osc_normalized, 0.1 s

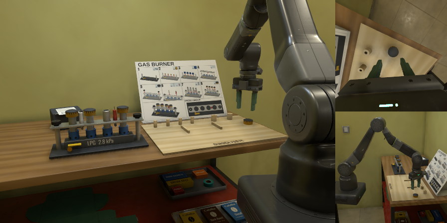R 613 -52 83, 0 1 -100, -72 -70 0, 52. Base. Camera -409 337 325, 97 -6 -24, -6 -100 -1

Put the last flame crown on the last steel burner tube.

[0.005, -0.017, -0.050, 0.000, 0.000, 0.000, 0.06, 0.000, 0.000, 0.000]
